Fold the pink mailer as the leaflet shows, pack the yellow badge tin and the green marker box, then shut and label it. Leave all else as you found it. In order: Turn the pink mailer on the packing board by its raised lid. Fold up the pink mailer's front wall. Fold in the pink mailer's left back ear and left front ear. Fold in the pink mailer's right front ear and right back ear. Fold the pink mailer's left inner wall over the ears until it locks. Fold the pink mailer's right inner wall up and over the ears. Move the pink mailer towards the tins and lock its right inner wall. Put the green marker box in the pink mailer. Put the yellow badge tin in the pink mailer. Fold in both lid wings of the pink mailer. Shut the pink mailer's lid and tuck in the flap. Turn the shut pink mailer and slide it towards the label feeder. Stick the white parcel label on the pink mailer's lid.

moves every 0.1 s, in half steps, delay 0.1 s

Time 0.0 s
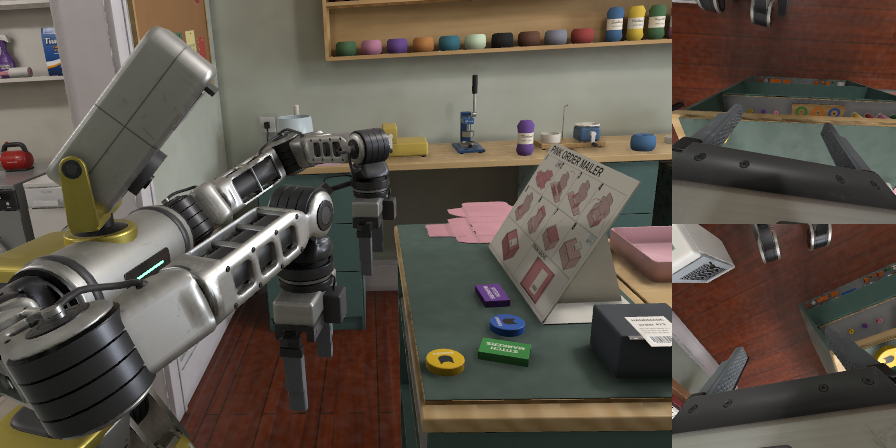C518 R486602404500600500523500597110e447559344 L510600497500600500523500597110e470557556

hold
R500496500 L500496500
R500488500e500486500 L500486500e500488500
R500474500e500472500 L500474500e500472500
R500462500e500462500 L500464500e500462500
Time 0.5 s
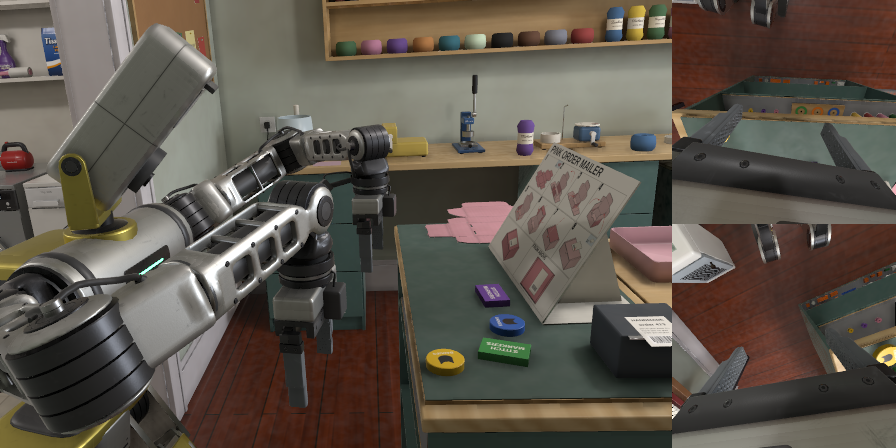C518 R486600404500600500524500597110e447558344 L511598497500600500523500597110e470556556

R500454500e500458500 L500454500e500458500
R500448500e500454502 L500448500e500454498
R500454500e500458502 L500454500e500458498
R500464500e500464500 L500464500e500464500
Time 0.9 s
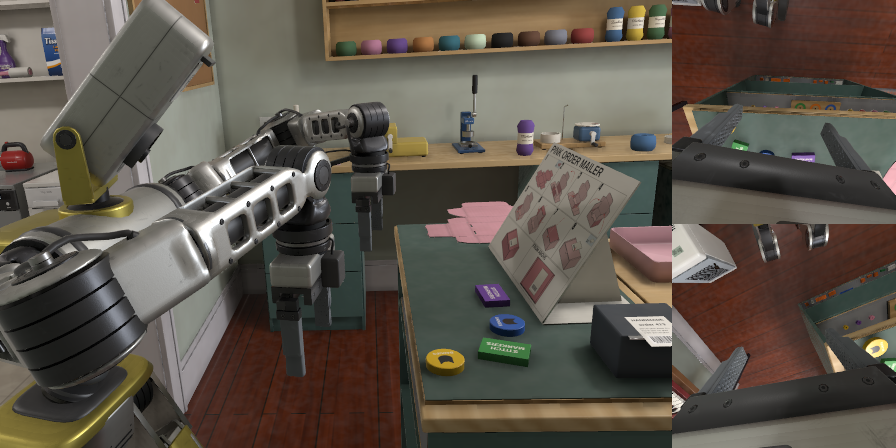C518 R486589404500600500523500597110e447548344 L511588497500600500523500597110e470546556

R500464500e500464500 L500464500e500464500
R500464500e500464500 L500464500e500464500
R500466500e500464500 L500464500e500464500
R500464500e500464500 L500464500e500464500
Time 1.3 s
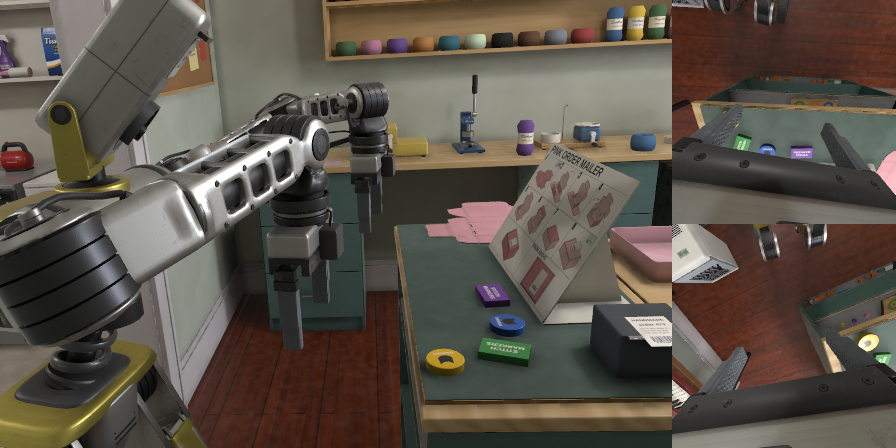C518 R486581404500600500523500597110e447540344 L510579497500600500523500597110e470538556

R500464500e500464500 L500464500e500464500
R500464500e500464500 L500464500e500464500
R500464500e500464500 L500464500e500464500
R500466500e500466500 L500466500e500464500
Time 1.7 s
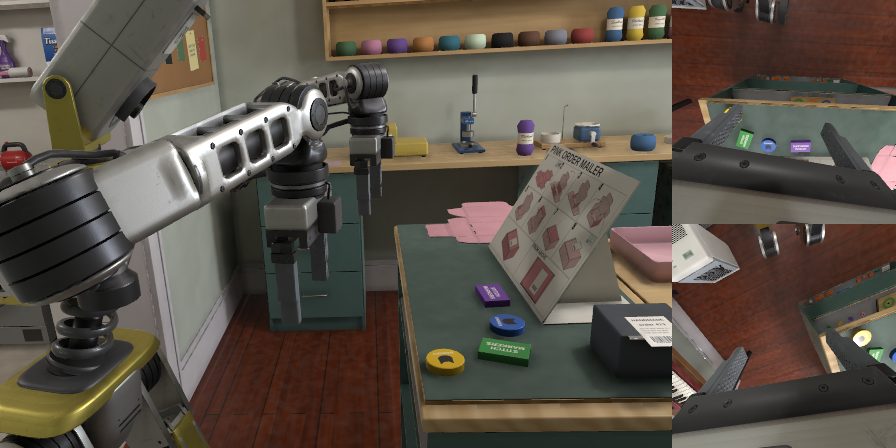C518 R486573404500600500523500597110e447532344 L511571497500600500523500597110e470530556

R500466500e500466500 L500466500e500466500
R500466500e500466500 L500466500e500466500
R500468500e500466500 L500468500e500466500
R500474500e500470498 L500474500e500468502
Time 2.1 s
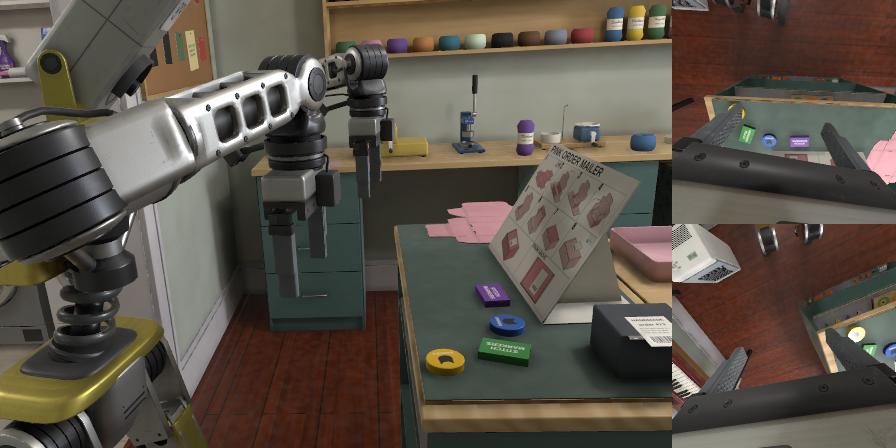C518 R486566404500600500523500597110e447524344 L511564497500600500523500597110e470522556

R500486500e500478498 L500486500e500476502
hold
hold
hold
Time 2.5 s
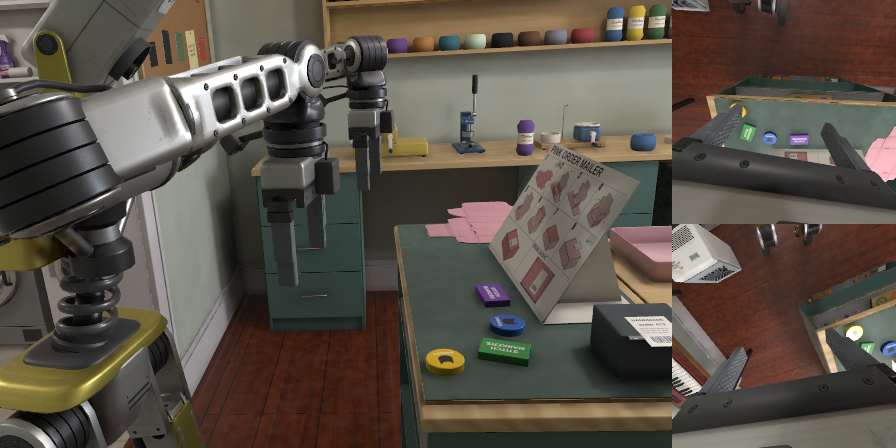C518 R486563404500600500523500597110e447519344 L510561497500600500523500597110e470517556

hold
hold
E508499
E530497
E562494
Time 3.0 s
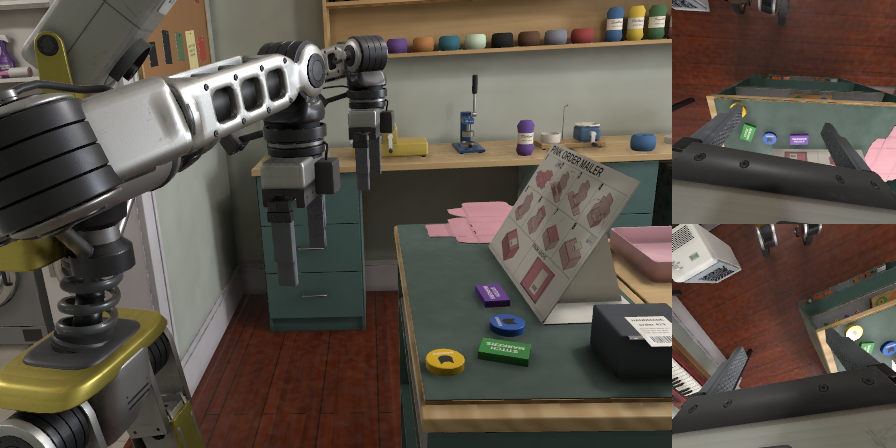C518 R486563404500600500523500597110e447520344 L511561497500600500523500597110e470517556

E595492
E620489
E634488
E633488
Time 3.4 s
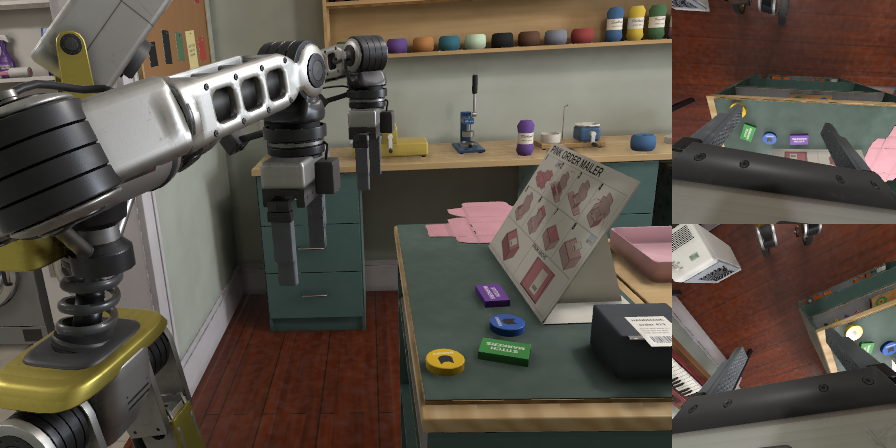C518 R486563404500600500523500597110e447520344 L511561497500600500523500597110e470517556

E618489
E590492
E554495
hold
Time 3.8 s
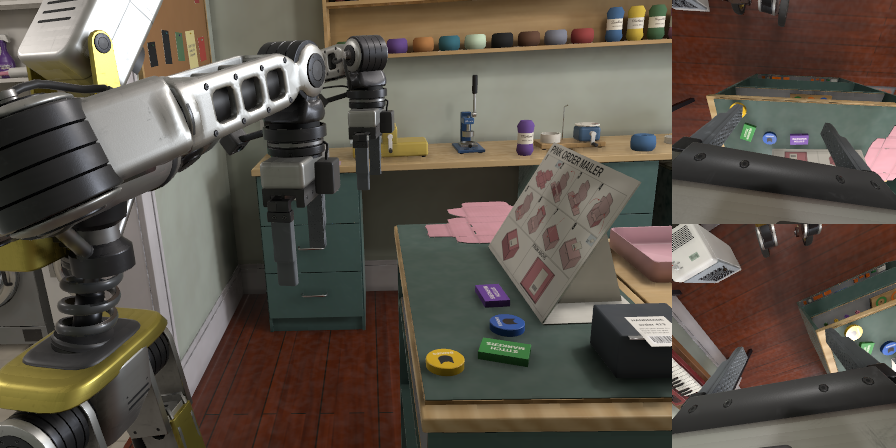C518 R486563404500600500523500597110e447520344 L510561497500600500523500597110e470517556

hold
hold
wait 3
E498500
E485502
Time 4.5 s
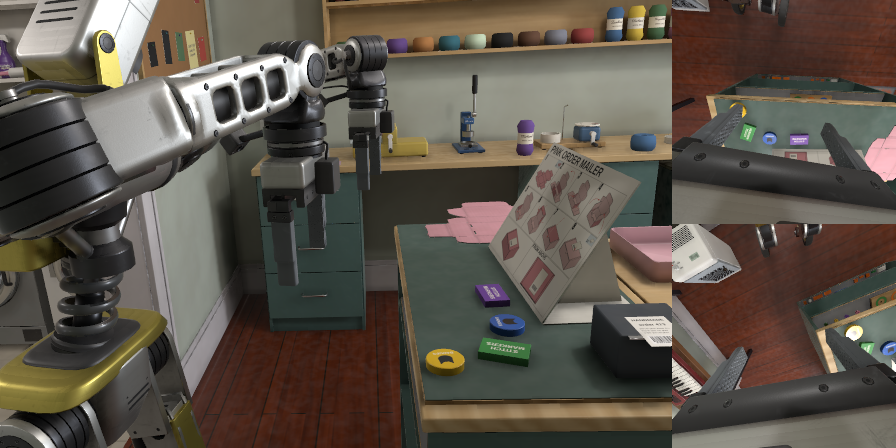C518 R486563404500600500523500597110e447520344 L511561497500600500523500597110e470517556

E461506
E430511
E399516
E373520
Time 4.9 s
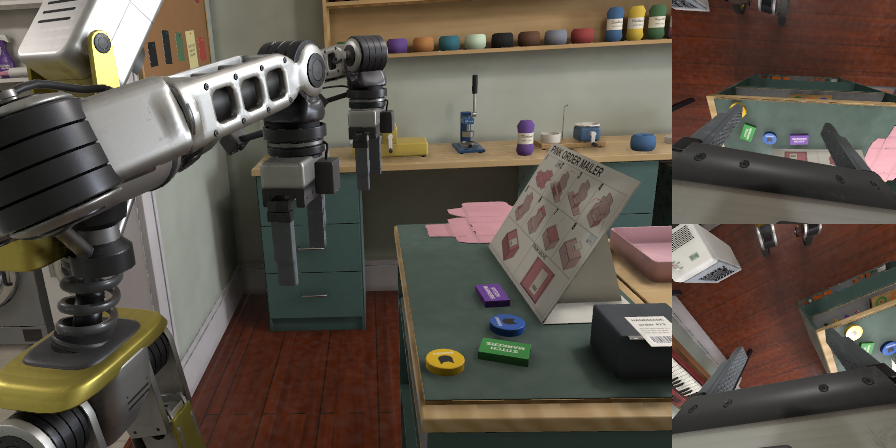C518 R486563404500600500523500597110e447520344 L510561497500600500523500597110e470517556

E355522
E348523
E350523
E363521
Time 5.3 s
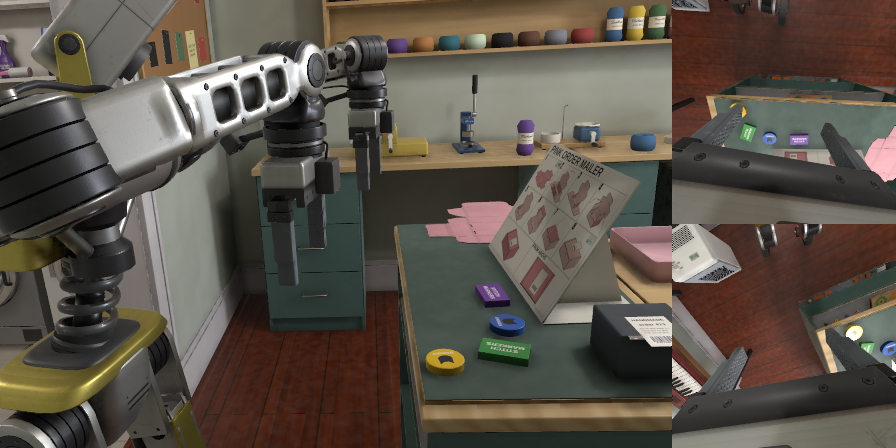C518 R486563404500600500523500597110e447520344 L511561497500600500523500597110e470517556

E385518
E414513
E448508
hold
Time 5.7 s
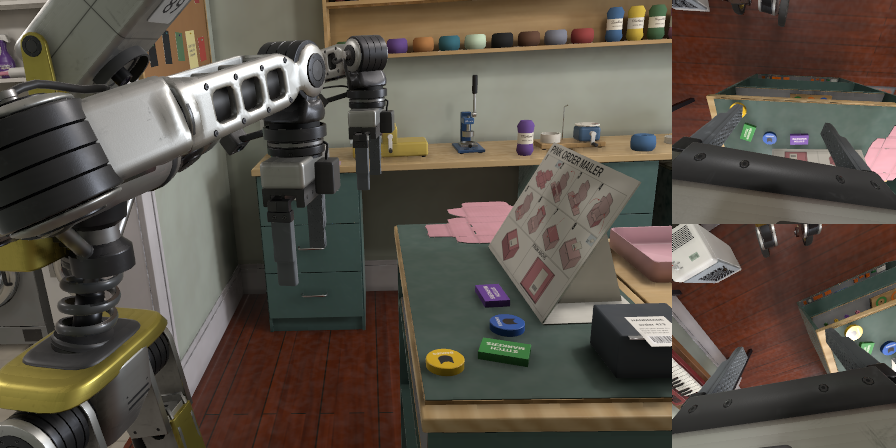C518 R486563404500600500523500597110e447520344 L511561497500600500523500597110e470517556

hold
hold
hold
hold
hold
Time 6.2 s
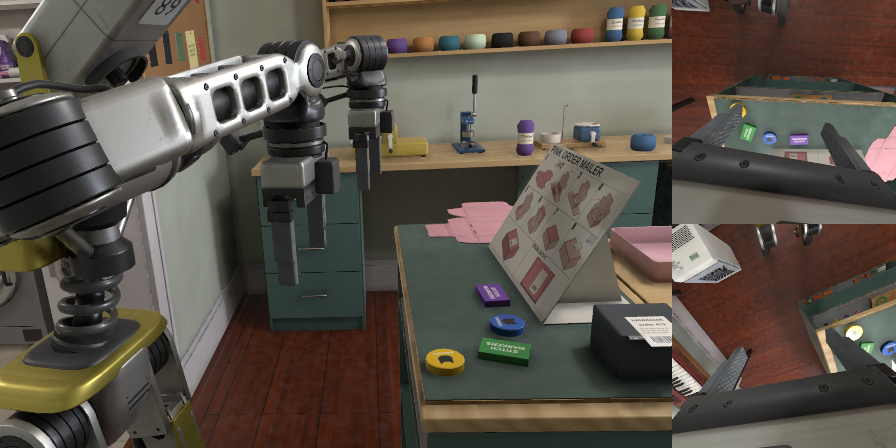C518 R486563404500600500523500597110e447520344 L511561497500600500523500597110e470517556

hold
L500500498498500500500
L498502492495498503500
L494504483491494504500
L489504472485490508500
L487504462480486511500
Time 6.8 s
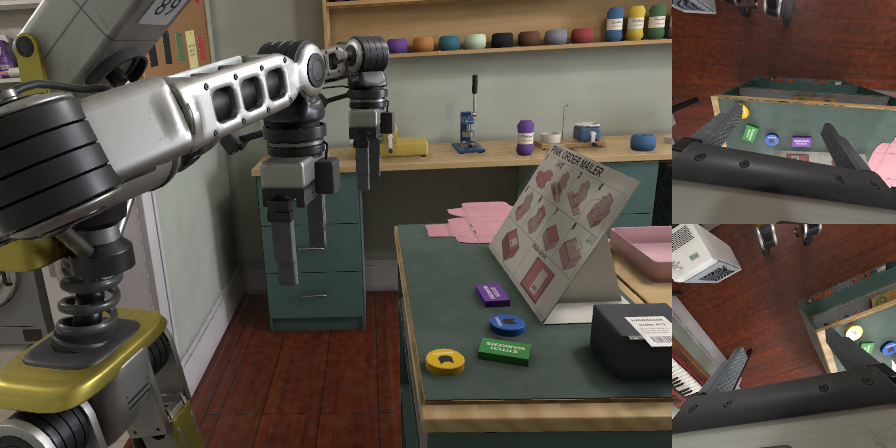C518 R486563404500600500523500597110e447520344 L510561495498600496521504598110e470518556

L485504454475482514500
L481502445469478518500
L476496436464474523500
L477488429462470530500
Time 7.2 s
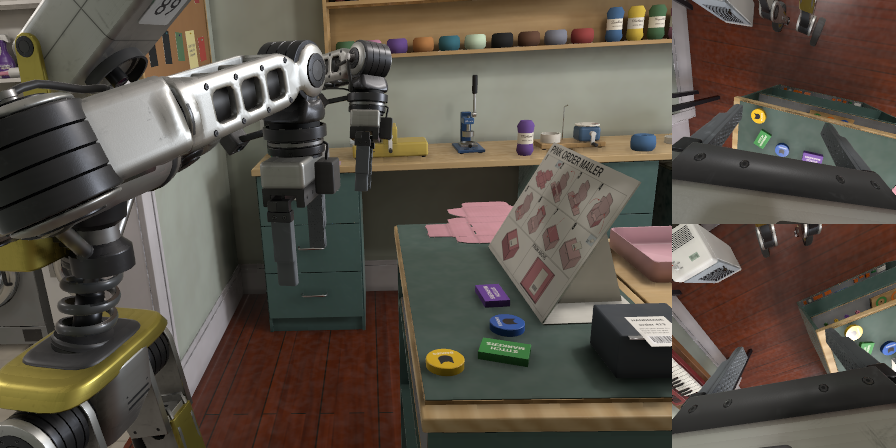C518 R486563404500600500523500597110e447520344 L506562485489597477506524597110e471520556

L478478427459466537500
L482466424456460541500
L486454423456456550500e505534505
L493442428454454558500
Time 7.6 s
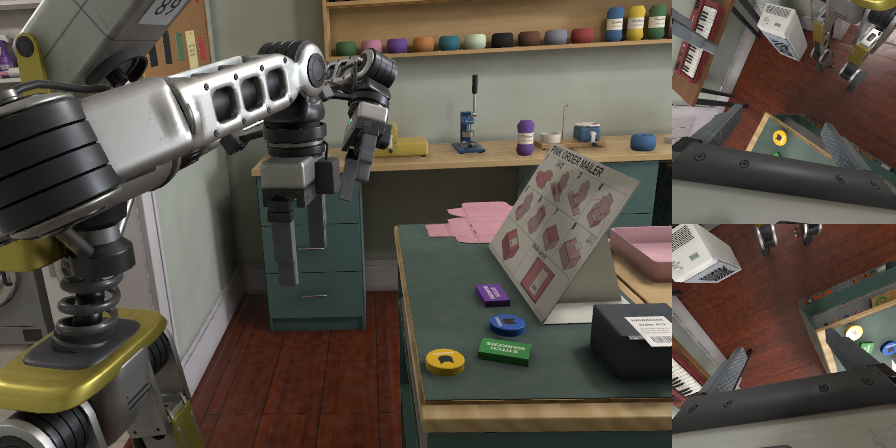C518 R486563404500600500523500597110e447520344 L502557469476580444472549582110e472524557

L507432435452450567500
L524420445454448575500
L539414458455448585500e498530507
L557416474453448594500e498538507
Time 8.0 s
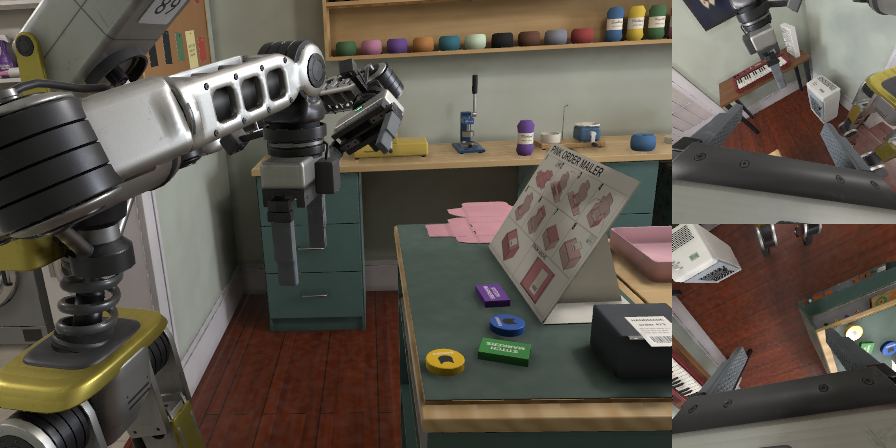C518 R486563404500600500523500597110e447519344 L503542454473541413422544544110e472531557

L579422493452448600500e496538507
L595432510454452608500e494532508
L603452516454458618500e495530503
L600482507454468626500e507526494
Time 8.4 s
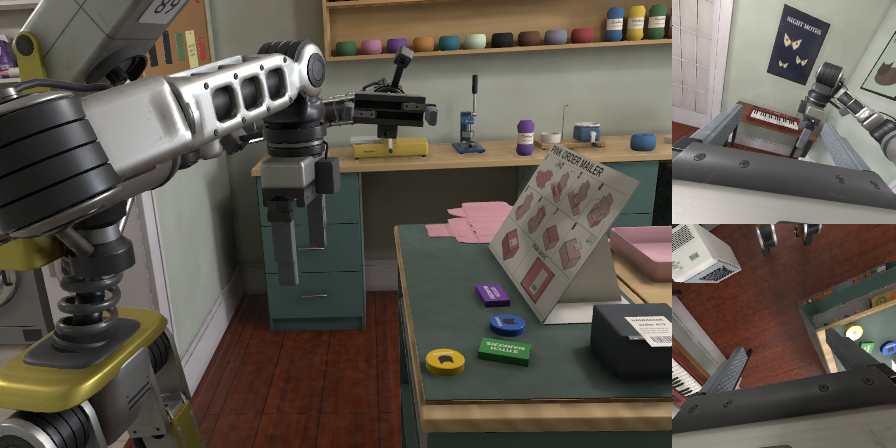C518 R486563404500600500523500597110e447519344 L519525452498494400402479503110e471538559

L592514488456480634500
L584546472458488640500
L574572466460490643500
L559598463461490645500
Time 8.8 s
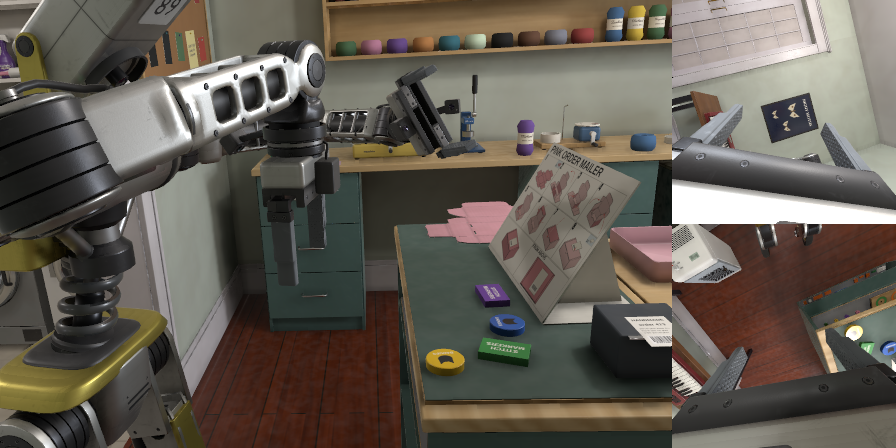C518 R486563404500600500523500597110e447519344 L540527451533479408466406509110e475543556

L542620461463490647500
L523638459468488648500
L513632468475480636500
L520600489488472604500
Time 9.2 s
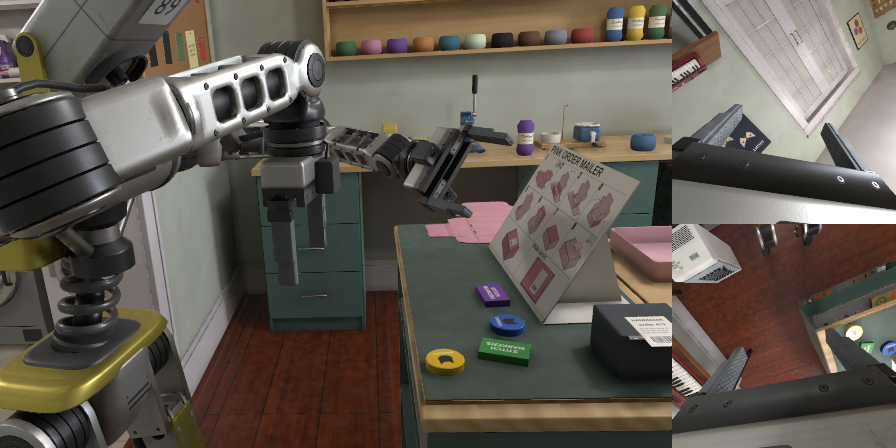C518 R486563404500600500523500597110e447519344 L550553442552505415565433536110e481548549

L536562514501468572500e514526472
L540540529505468556500e510524475
L533536535506468550500e507526478
L526540539505470548500e507526478
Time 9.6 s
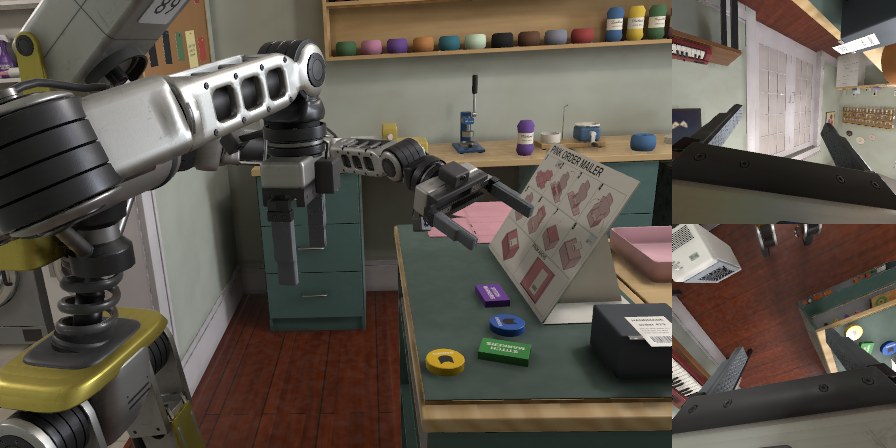C518 R486563404500600500523500597110e447519344 L557569444558537427581485556110e483555542

L516540539503470549500e504526481
L505540540502472549500e504524481
L497538540503474547500e502524481
L489538540503476545500e500524484
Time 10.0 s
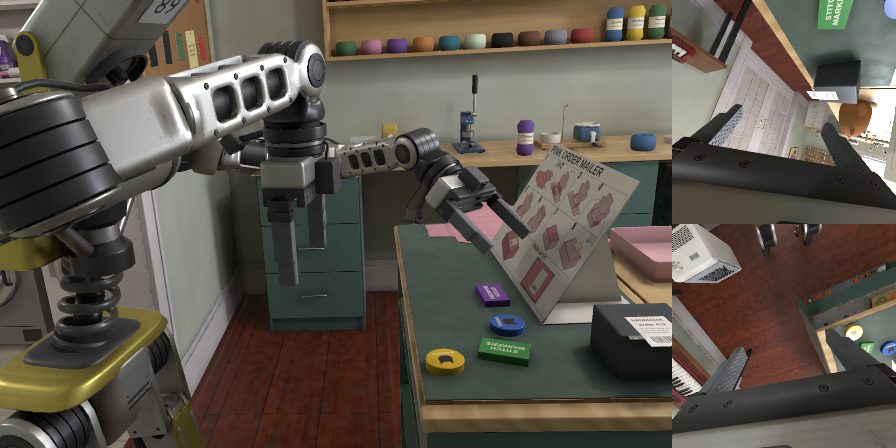C518 R486563404500600500523500597110e447519344 L560578452554560441567512573110e484561538

L484536535502478543500e500522484
L481532533502480541500e500522484
L478530530501482537500e499520486
L477526526502484533500e499516488
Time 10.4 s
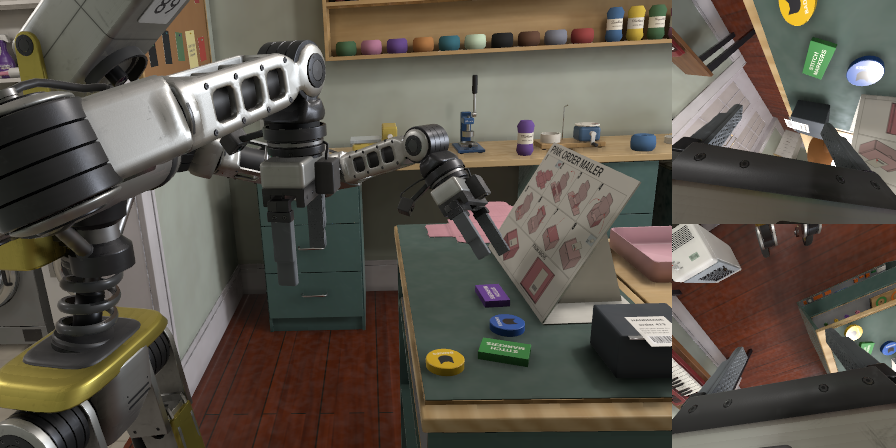C518 R486563404500600500523500597110e447519344 L557585460540577450546530583110e484566534

L477522522501488531500e500512490
L478520520502490526500e500512490
L481516517501492522500e498512492
L485512514500494518500e497510495
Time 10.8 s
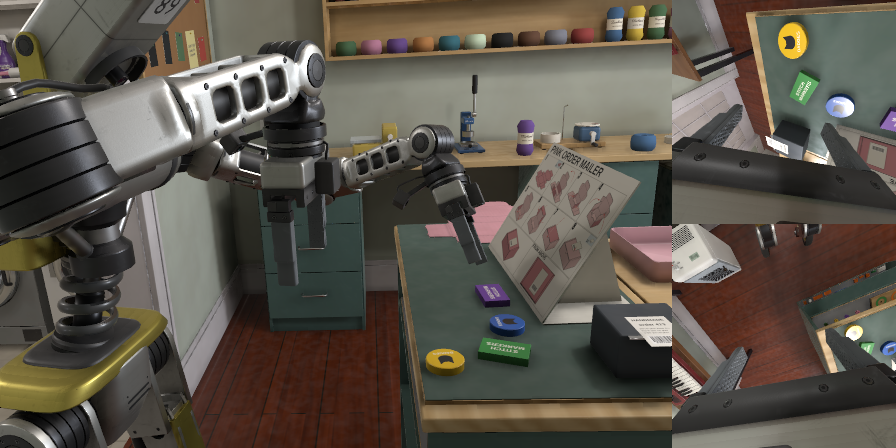C518 R486563404500600500523500597110e447519344 L552591466526585454530538588110e484569532

L486508512501496512500e499506496
L491506506502496508500e500504498
L497502503501498504500e500502498
hold
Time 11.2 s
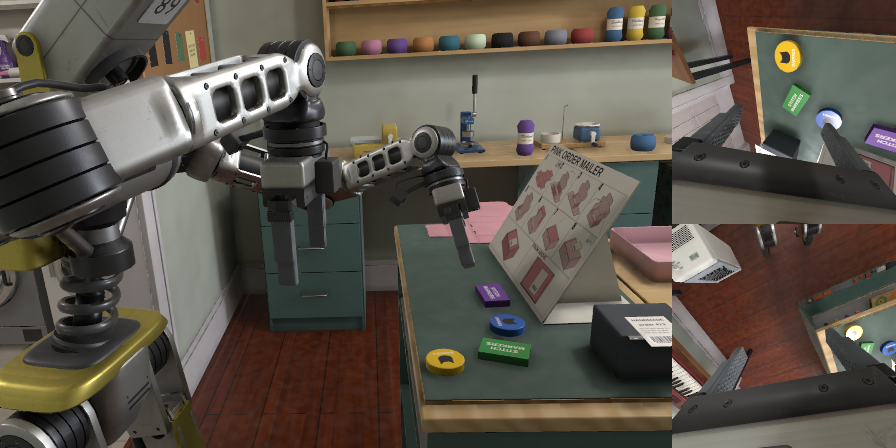C518 R486563404500600500523500597110e447519344 L549593468519587455522541589110e484571531

hold
hold
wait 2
R498502507504502501500
R495504515509506504500
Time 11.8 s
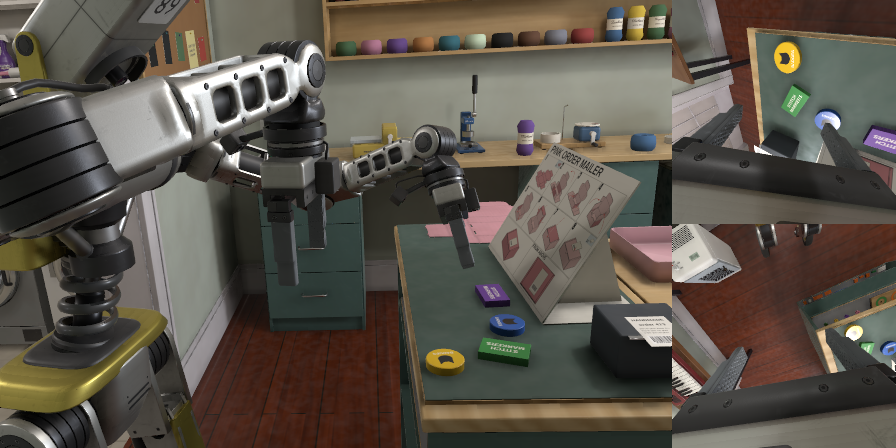C518 R486563404500600500523500597110e447519344 L549593468519588456522541589110e484571531

R493504524515510505500
R494506534520514507500e500504498
R490506544525520510500e498500499
R490502552530524513500e497502497
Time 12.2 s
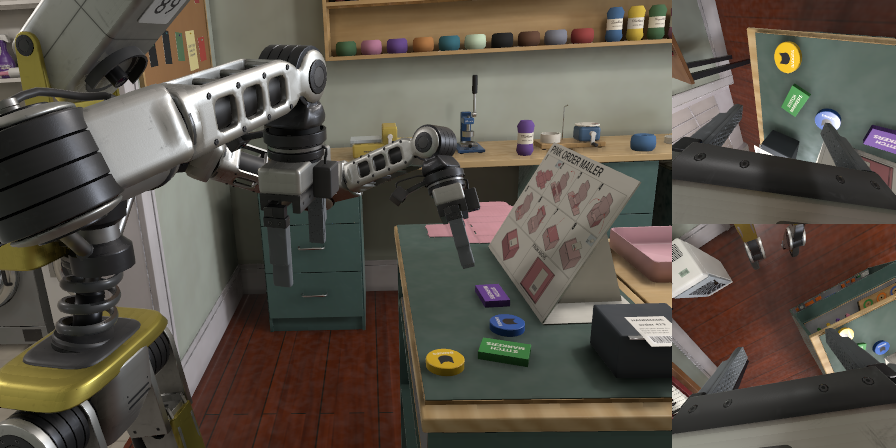C518 R485564409497599511531490595110e447521344 L549593468519588456522540589110e484571531

R489498558535528518500e499510494
R491492564538534522500e499512494
R492484570543540527500e496512493
R497474573547544532500e496514493
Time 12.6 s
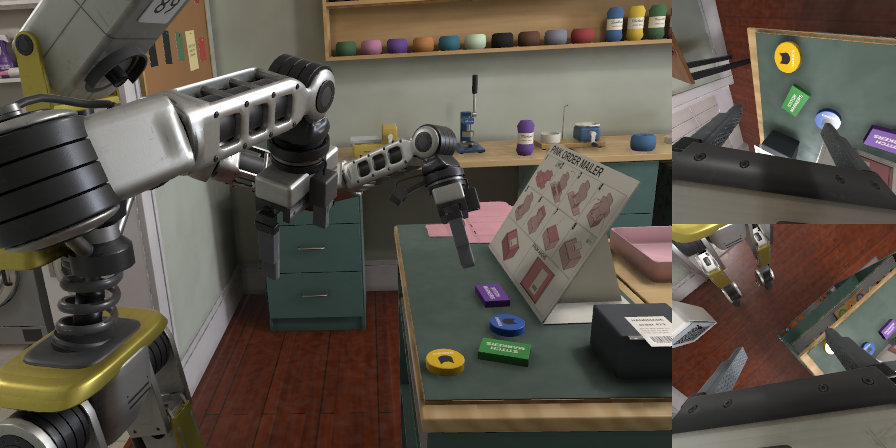C518 R482564422489592538553473581110e447522343 L549593468519588456522540589110e484571531

R505464571548550538500e499516494
R514456569550554546500e496516491
R528446563551558551500e496514493
R544440553553562557500e496518493 L500502500
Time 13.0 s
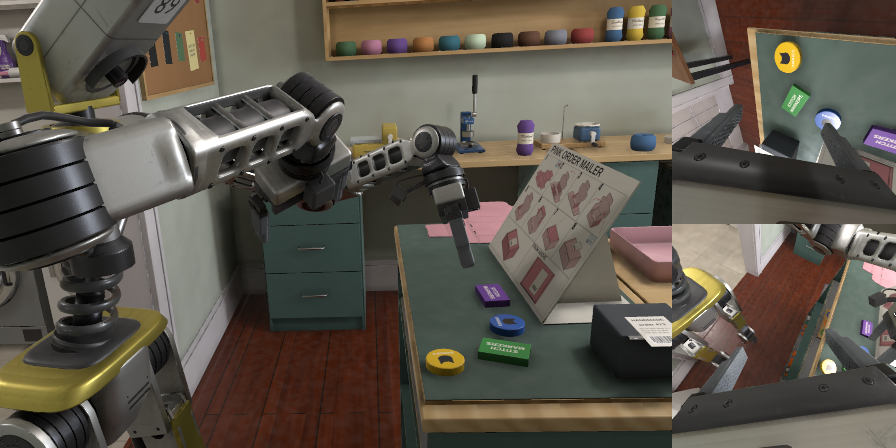C518 R483556438487568572585471543110e447525342 L549593468519588456522541589110e484571531

R558438537554566563500e496520493
R575440521554568571500e493520489
R591448501556570577500e494518491
R606462481557570581500e494520491
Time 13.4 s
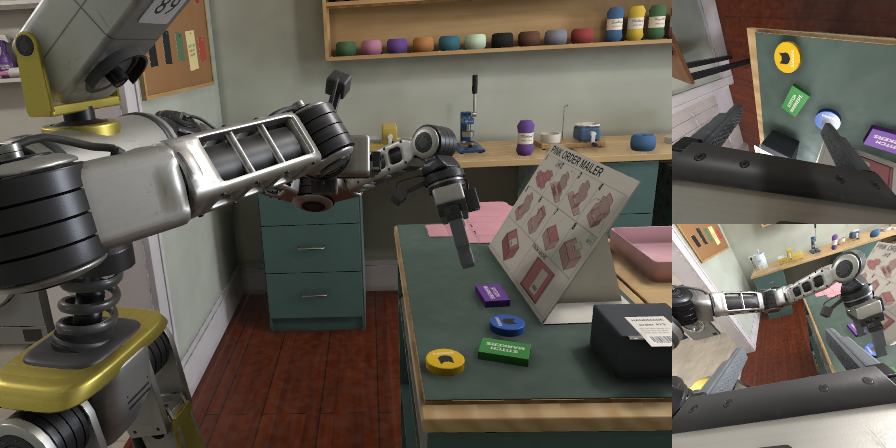C518 R496543447506530595599512490110e446529340 L549593468519588456522540589110e484571531

R615480458559572584500e494522491
R618502437560574588500
R615520421561574592500
R608534410569574599500
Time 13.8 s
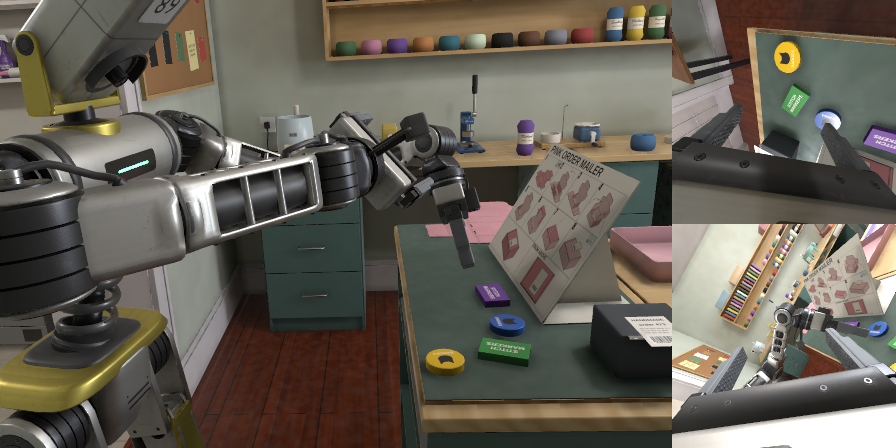C518 R521538438548505588554577466110e444533338 L549593468519588456522541589110e484571531

R594542412578570601500
R572540425583564595500
R550534445585558589500e513508511
R533536459584554585500e513504511
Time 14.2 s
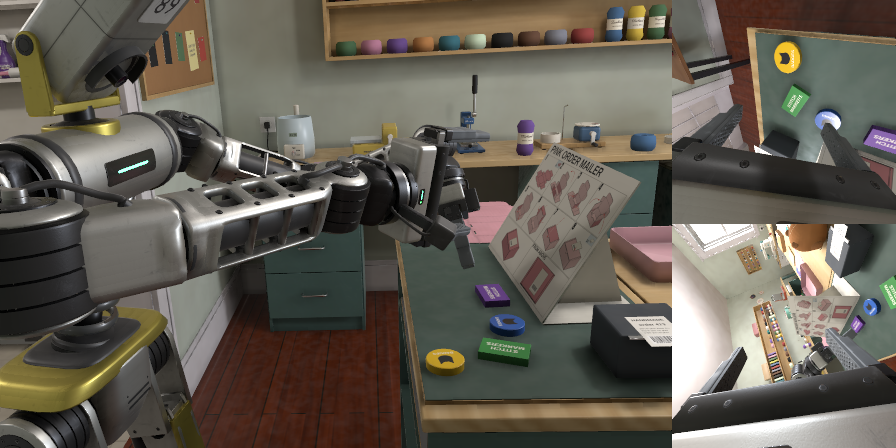C518 R541546420581514557475596512110e445536338 L549593468519588456522540589110e484571531

R519538469581552579500e511500510
R506544472578552578500e511502510
R493554471574554579500
R481564463564556577500
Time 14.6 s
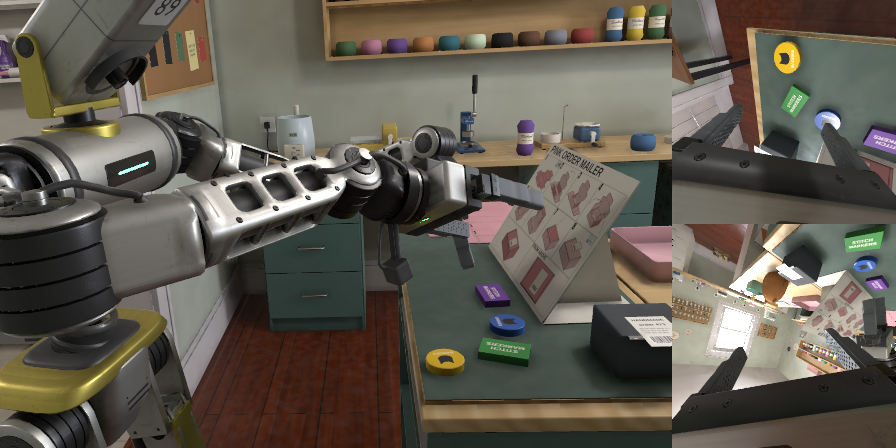C518 R546556412584537538448539576110e447537341 L549593468519588456522540589110e484571531

R468572454550552572500e495528495
R458568446536544563500e492538494
R453566441524536556500e485542489
R450558444516528548500e483534488
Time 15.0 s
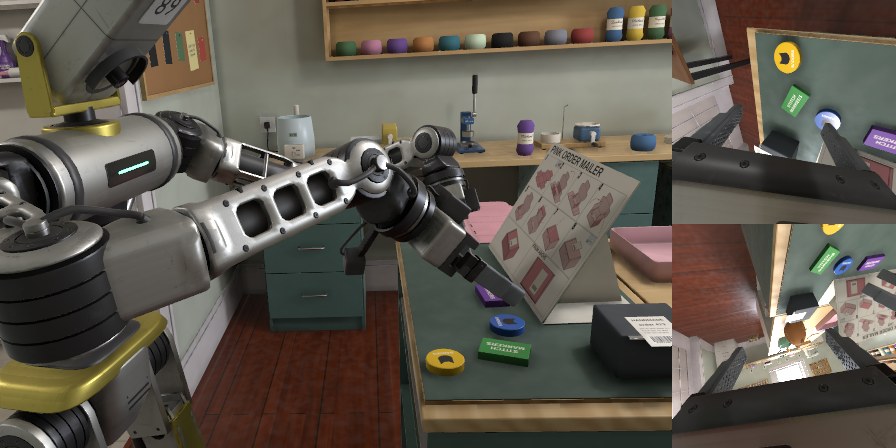C518 R539570402569567528478482596110e447542340 L549593468519588455522541589110e484571531

R447552451512524542500e480530486
R448544457511520538500e481528488
R452536462508516535500e484524492
R456528470507512529500e486520493
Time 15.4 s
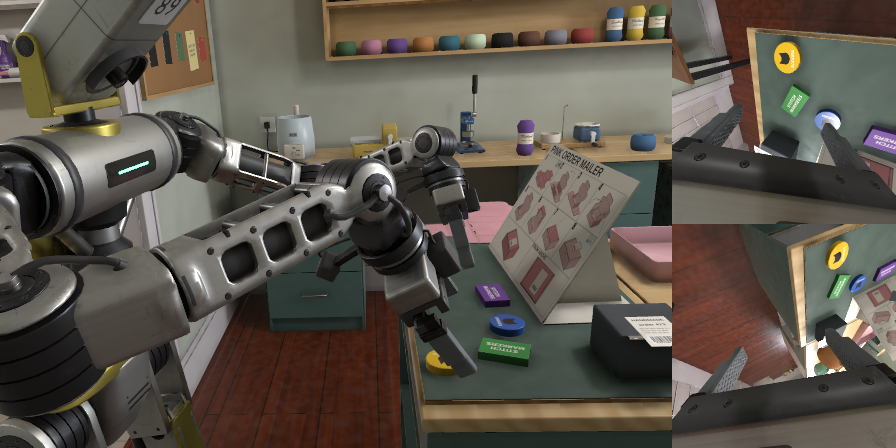C518 R528582391548584526505468595110e443550337 L549593468519588456522541589110e484571531

R461522476506510525500e488518495
R469518481505508519500e491512496
R478512487503504514500e493508498
R486506493502502508500
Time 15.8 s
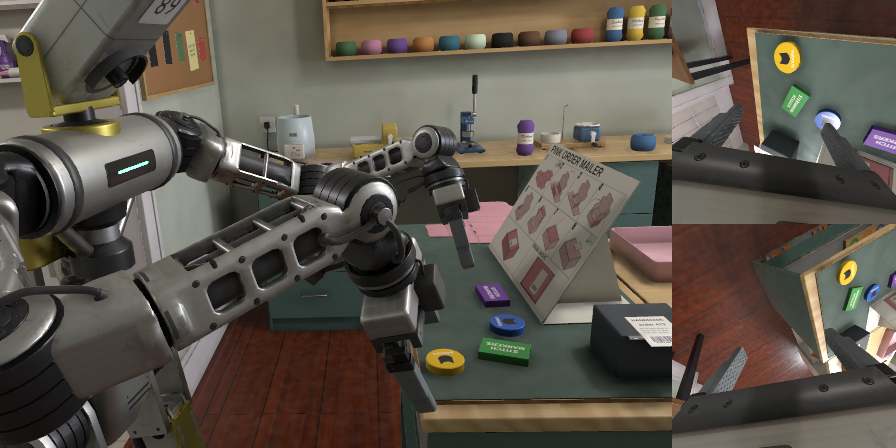C518 R519587385533590527520466592110e440553336 L549593468519588456522541589110e484571531

R493502498
hold
hold
hold
